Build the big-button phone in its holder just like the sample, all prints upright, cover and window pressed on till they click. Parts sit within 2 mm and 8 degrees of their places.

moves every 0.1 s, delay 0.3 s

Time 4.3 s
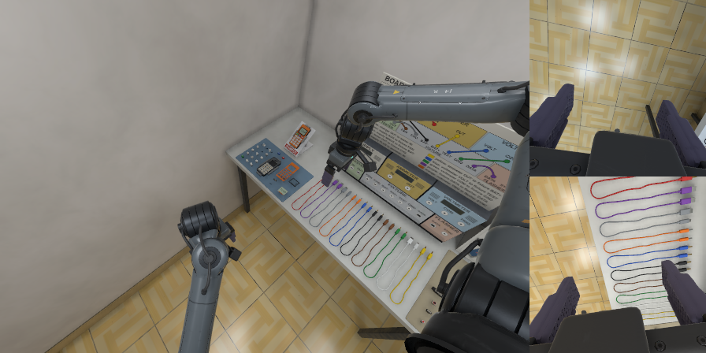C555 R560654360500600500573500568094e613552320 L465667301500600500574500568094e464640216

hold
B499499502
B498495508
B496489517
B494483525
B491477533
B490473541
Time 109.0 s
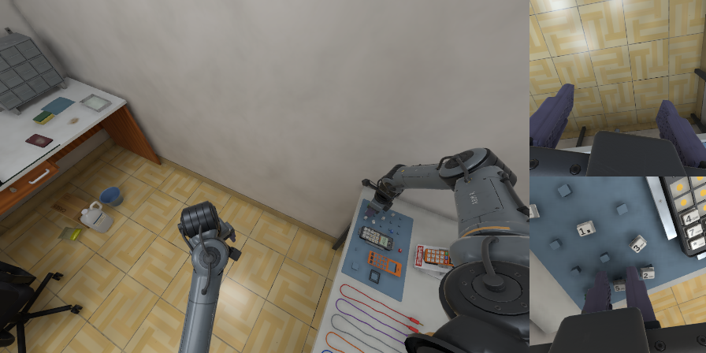C554 R623728360500600500431500428020e615595317 L467666299500600500574500567094e466639215

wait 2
R500498500500500500497
R500496500500500500497
R501493501500500500497
R501491499500499500497
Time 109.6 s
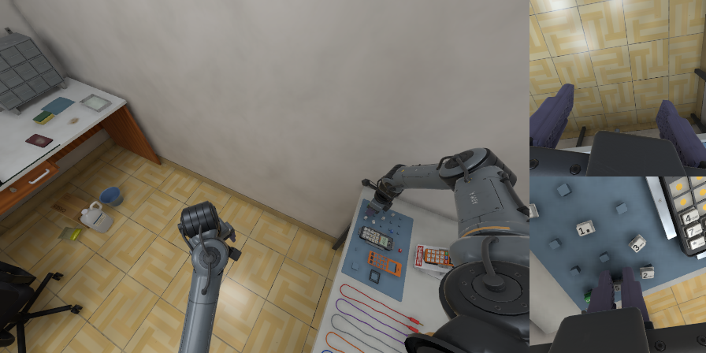C554 R623728360500600500431500428013e615595317 L467666299500600500574500567094e466639215

R500492492501496498506
R498494483502493495500
R496496469502491494500
R495498457502490493500
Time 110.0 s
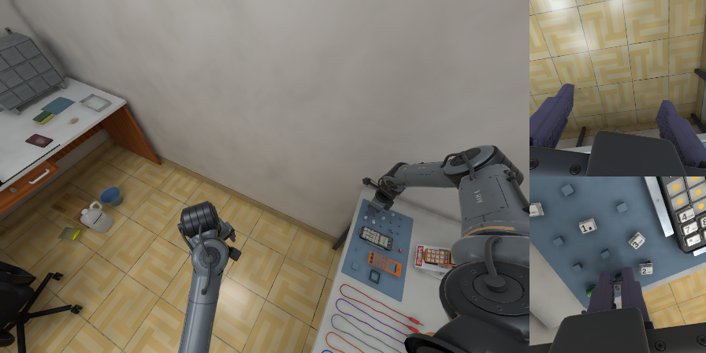C554 R623725359500600500431500428013e616592316 L467666300500600500574500567094e466639215

R495499453503489492500
R495501456503490493500
R496503469502491494500
R498505482501493495500
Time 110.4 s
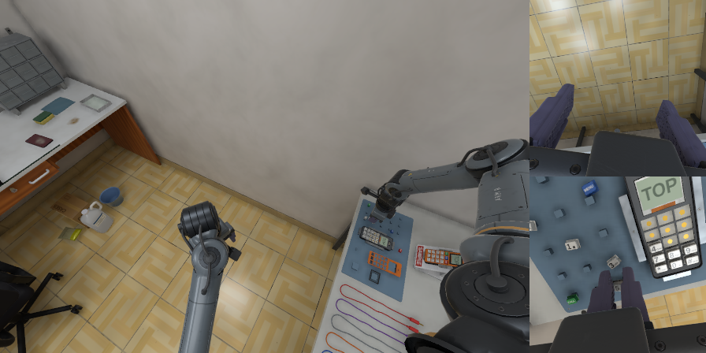C554 R621723347509600504442508419013e622585314 L467666300500600500574500567094e466639215

R499503493501496497500
hold
hold
hold
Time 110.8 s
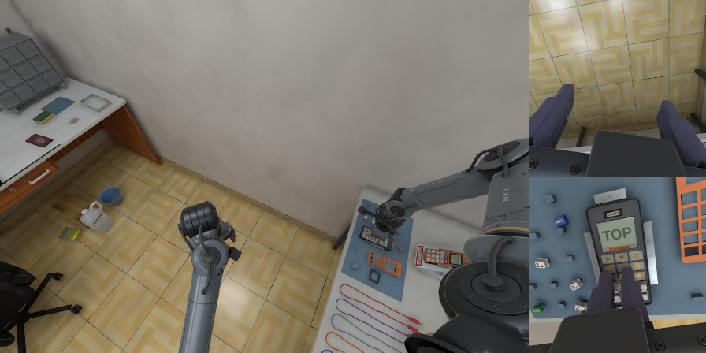C554 R619724333518598509455516412013e625583312 L467666299500600500574500567094e466639215

R500504500
R501507500
R500506500
R500504500
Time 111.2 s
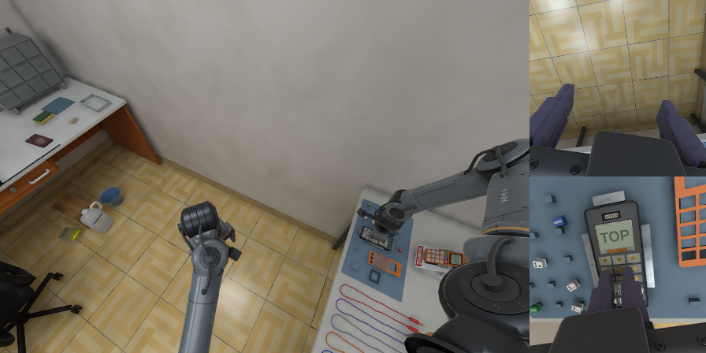C554 R619724332519598510456517412013e624584312 L467666299500600500574500567094e466639215

R499502500
R498501499
hold
R498500499
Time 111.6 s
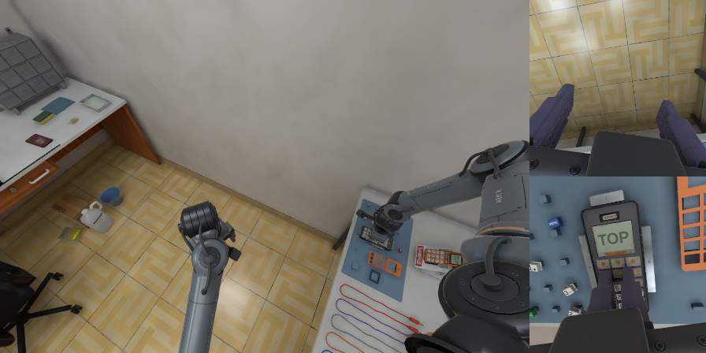C554 R620726332519598510456517412013e623586313 L467666300500600500574500567094e466639215

hold
hold
hold
hold
hold
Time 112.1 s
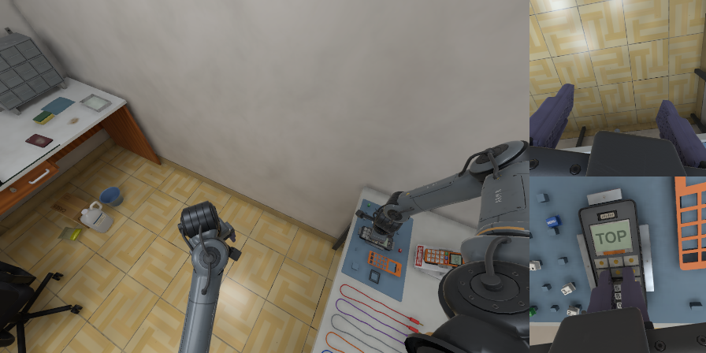C554 R619726332519598510456517412013e623586313 L467666299500600500574500567094e466639215

R499500500
hold
hold
R498501500500500500510
R498501500500500500508
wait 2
R500500499
hold
R501497500
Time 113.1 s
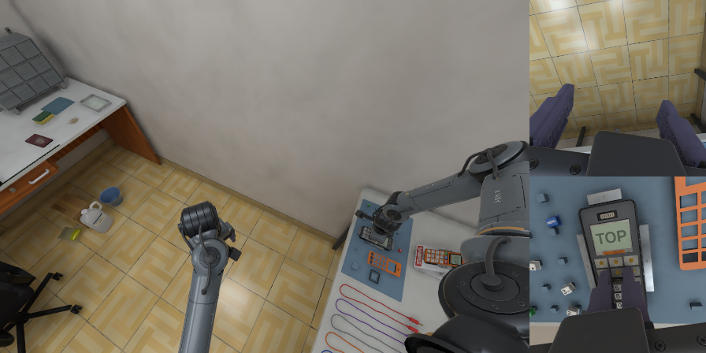C554 R619727332519598510456518412020e623586313 L467666299500600500574500567094e466639215

R500493500
R503492503499502501500
R510494507499505503500
R520496515499507505500
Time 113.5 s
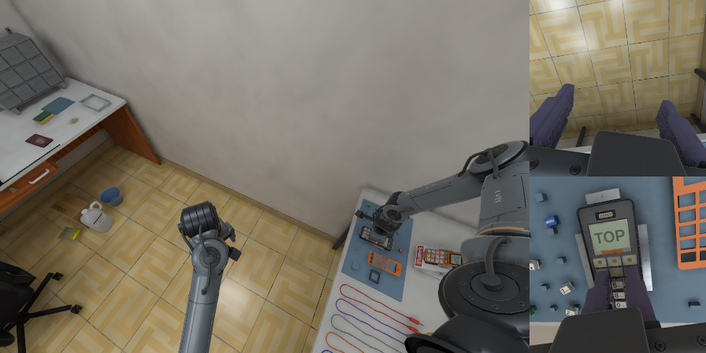C554 R619726332519598510456517412021e623586313 L467666299500600500574500567094e466639215

R532497524498509506500
R539497530498510506500
R541498531498510506500
R540500529498510506500
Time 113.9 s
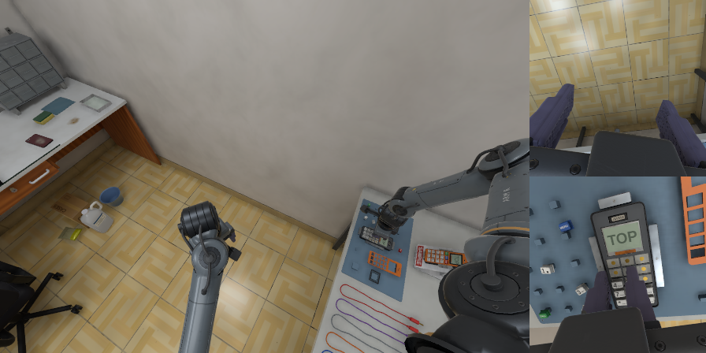C554 R623724335515599507449514415021e625583312 L467666299500600500574500567094e466639215

R538502528498510506500e487521505
R530502523498509505500
R518502517499507504500
R511503507500505503500
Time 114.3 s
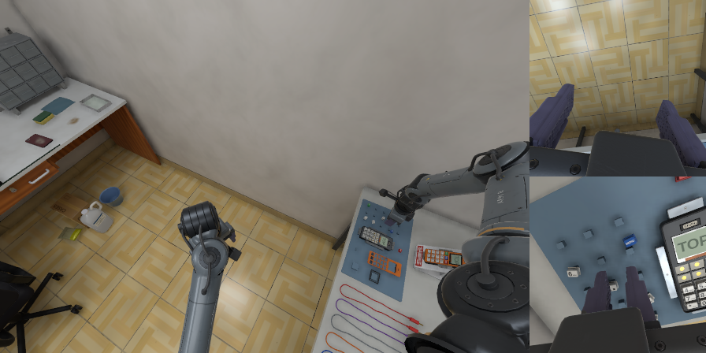C554 R641723348507600502436506424021e624586312 L467666299500600500574500567094e466639215

R504502502
R501500500500501500500
R499500501
hold
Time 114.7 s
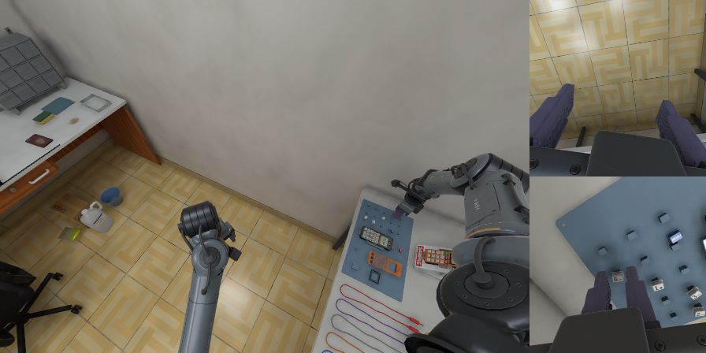C554 R651724355500600500427500431021e619596313 L467666299500600500574500567094e466639215

R500502500
R500506499
R500508499
R500507499
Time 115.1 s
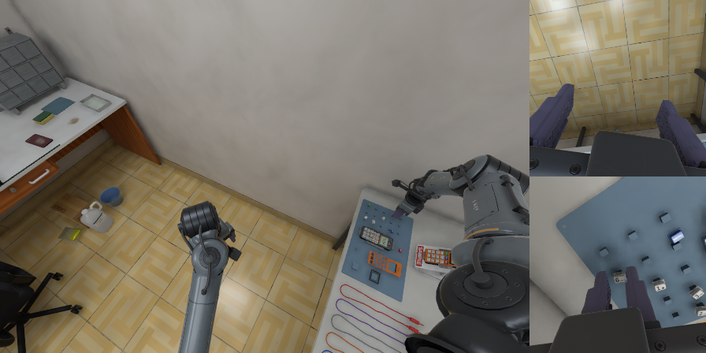C554 R651724356500600500427500432021e619596313 L467666299500600500574500567094e466639215

R500505500
R500503500
hold
hold
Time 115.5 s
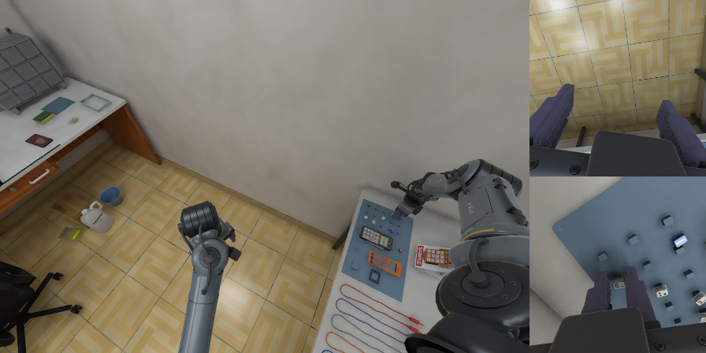C554 R651727355500600500427500432021e618599312 L467666299500600500574500567094e466639215

R500500500500500500489
hold
hold
hold
hold
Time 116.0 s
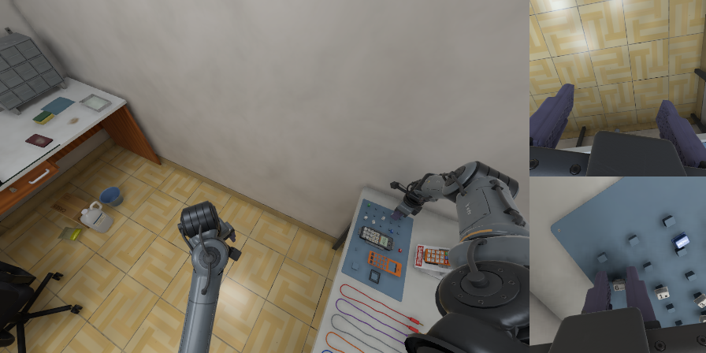C554 R651727355500600500427500432021e618600312 L467666299500600500574500567094e466639215

hold
R500500500500500500497
R500498500500500500497
R500496500500500500497
R501493500500500500497
R500491500500500500497
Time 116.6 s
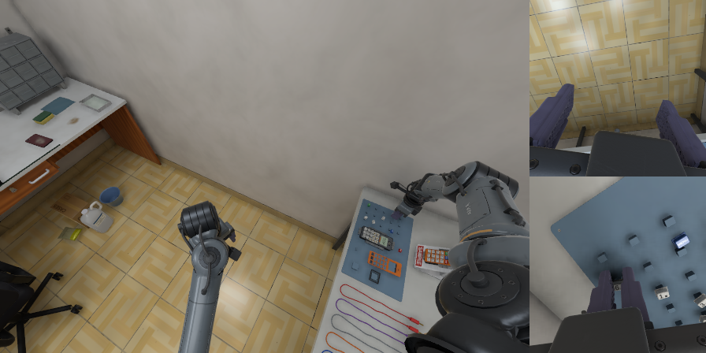C554 R651727355500600500427500432013e618600312 L467666299500600500574500567094e466639215

R495493497501498498505
R489496491501495497500
R479497482501493496500
R471496475501492495500
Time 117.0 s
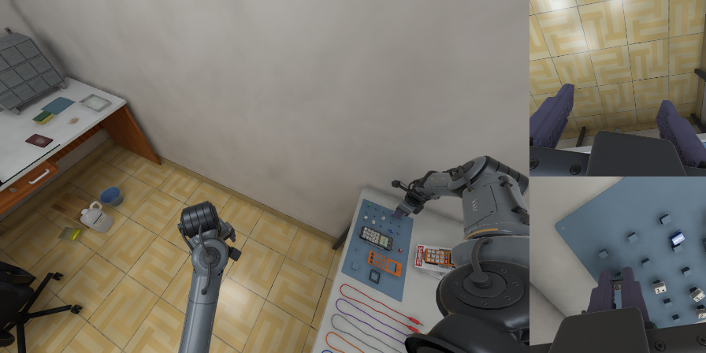C554 R651724355501600500427501432013e619597313 L467666300500600500574500567094e466639215

R467497473501492495500
R466499473501492496500
R466500473501491496500
R467500474501491495500
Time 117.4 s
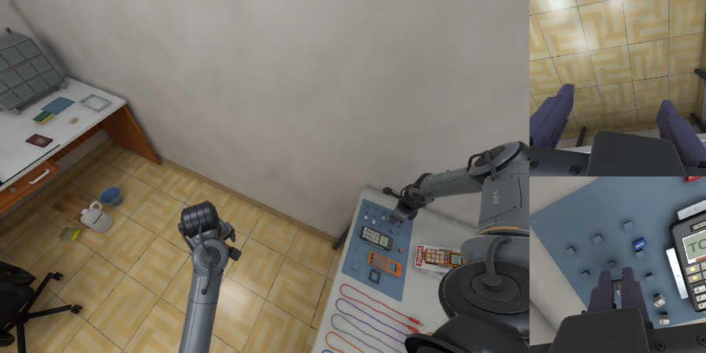C554 R640723347507600503435507424012e623586313 L467666299500600500574500567094e466639215

R469501475502492495500
R471502477502492496500
R479503483501493496500
R488504490501495497500
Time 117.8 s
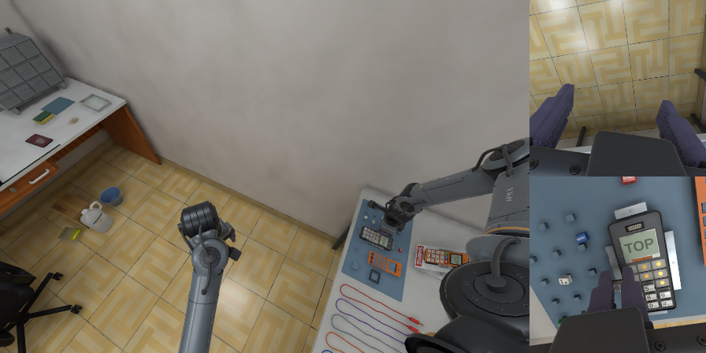C554 R625723335514599506447513416012e626581311 L467666299500600500574500567094e466639215

R495503496500497498500
hold
R499500500500500500500
hold
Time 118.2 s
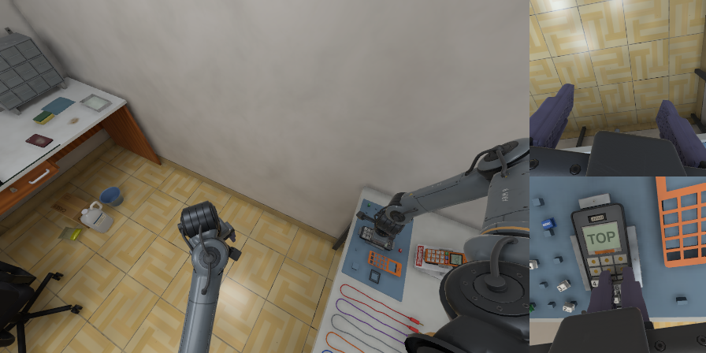C554 R617724328519598510455517412012e625583312 L467666300500600500574500567094e466639215

hold
R500503500
R500506500
R500506500
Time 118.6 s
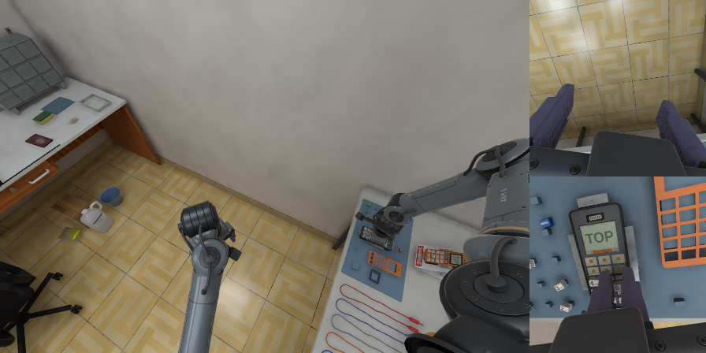C554 R617724328519598510456517412012e624583312 L467666299500600500574500567094e466639215

R500504501
R499502500
R498501499
R498500499
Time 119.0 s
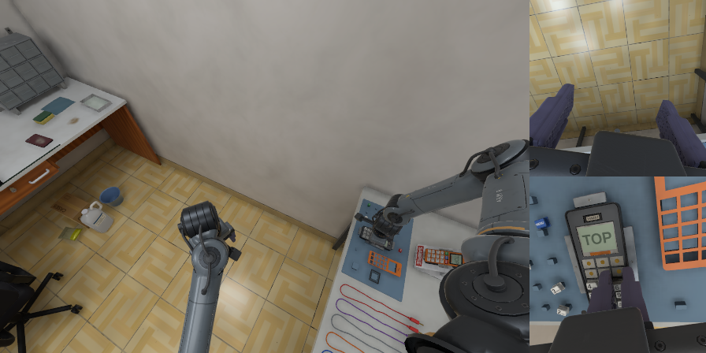C554 R617726328519598510456517412012e623585313 L467666299500600500574500567094e466639215

R498500500
hold
hold
R498500500500500501510
R498500500500500501508
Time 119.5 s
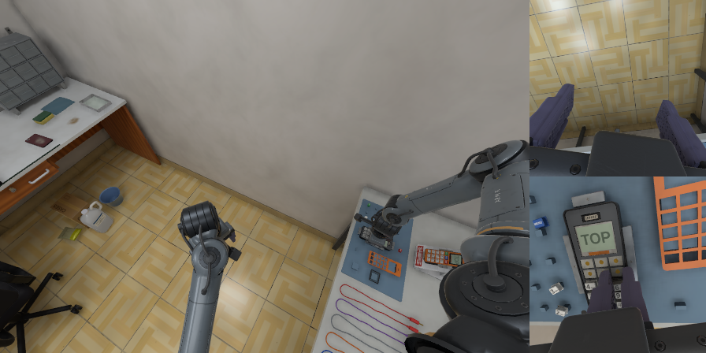C554 R617726328519598510456517412012e623586313 L467666300500600500574500567094e466639215

hold
hold
hold
R501500500
R501498500
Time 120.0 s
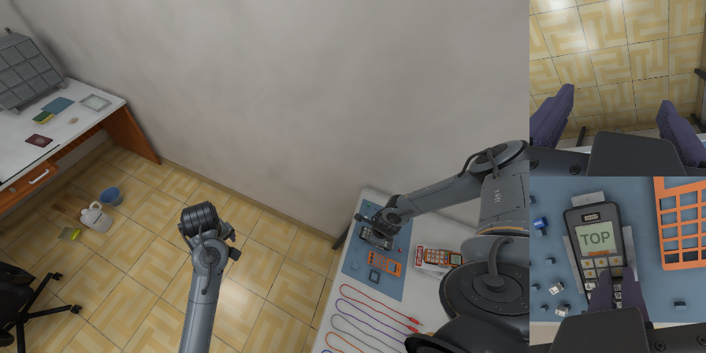C554 R616726328519598510456517412018e623586313 L467666299500600500574500567094e466639215

R501494500
R503492503500501501500
R507493507499502502500
R514495514498503504500
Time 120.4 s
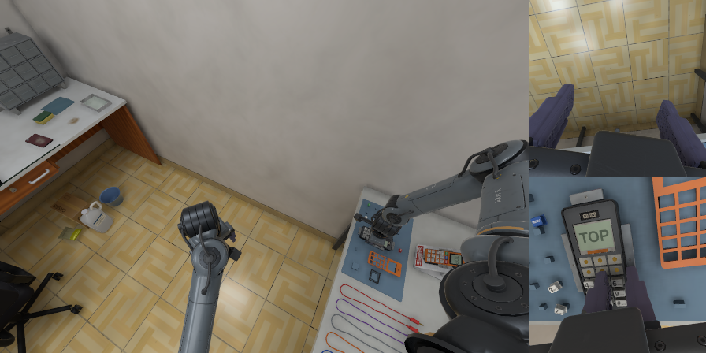C554 R616726328519598510456517412020e623585313 L467666299500600500574500567094e466639215

R522497523498504505500
R528498529497505506500
R529498530497505506500
R527499530498504506500
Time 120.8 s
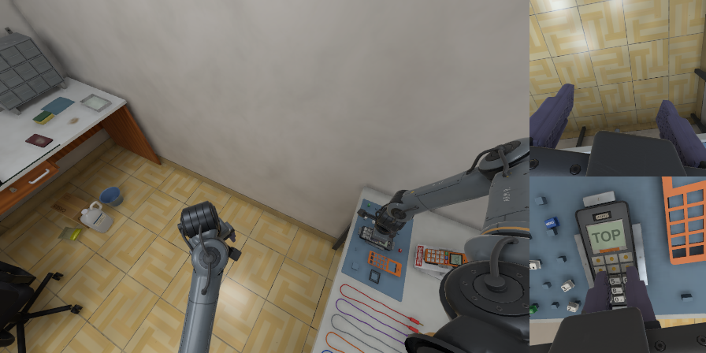C554 R619723332515599508453514413020e625582312 L467666299500600500574500567094e466639215

R526501529498504506500
R521503523498504505500
R514503515498504504500
R507503507499502503500
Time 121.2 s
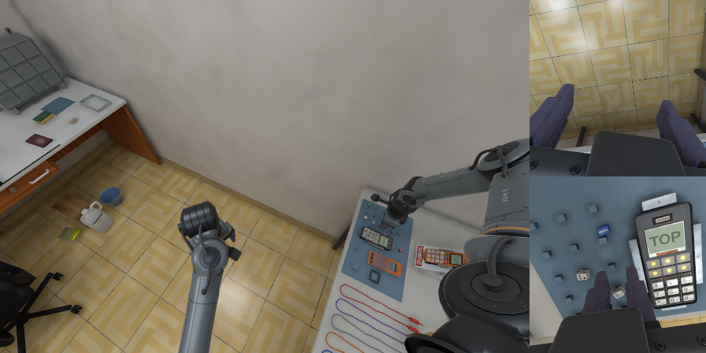C554 R632723345507600503446506416020e625584312 L467666299500600500574500567094e466639215

hold
hold
hold
R500504500500501500500
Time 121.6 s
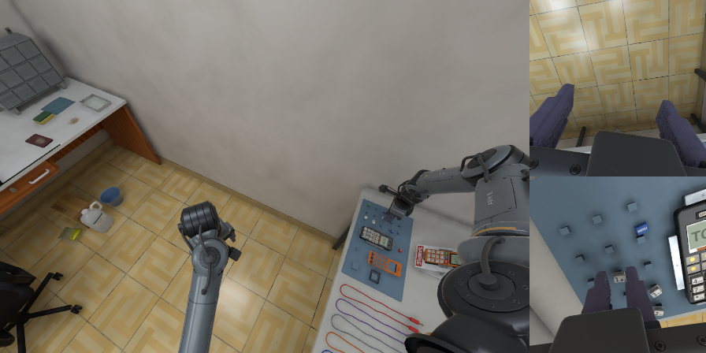C554 R638724352500600500441500419020e622589313 L467666299500600500574500567094e466639215

R500508499500502500500
R499508498
R500506499
R501503501
